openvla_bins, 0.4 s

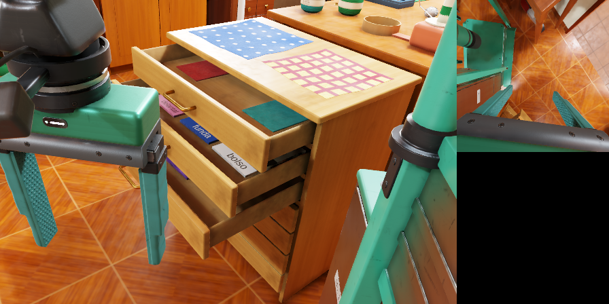R -131 89 379, -5 82 57, -99 -13 10, 108. Camera 668, 5 -82 -57

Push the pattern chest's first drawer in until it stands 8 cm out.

132 107 192 136 147 135 55
